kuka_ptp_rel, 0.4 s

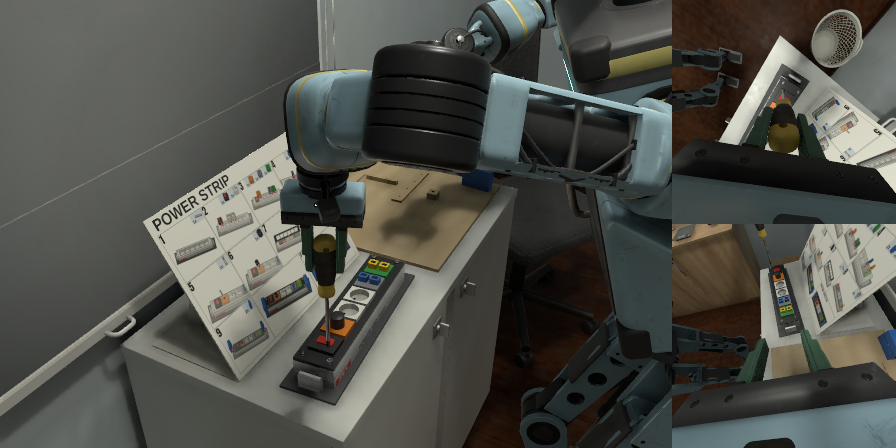R joints 46 92 -45 128 -52 41 -64, 359 -271 249, 21 76 -62, 96 -27 0, 46. L joints 133 34 -125 108 -75 66 159, 457 177 235, 1 1 -100, 100 8 1, 33. Torso joints 473. Base. Camera 270 922 753, 19 -84 -51, -98 -21 -2

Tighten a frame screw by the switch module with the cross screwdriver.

R: PTP_REL {A1 -0.01, A2 0.02, A3 -0.02, A4 -0.04, A5 0.08, A6 0.01, A7 -0.10}
L: PTP_REL {A1 -1.12, A2 0.90, A3 -1.05, A4 0.63, A5 -1.81, A6 -1.24, A7 0.15}
L: GRIP(0.0)
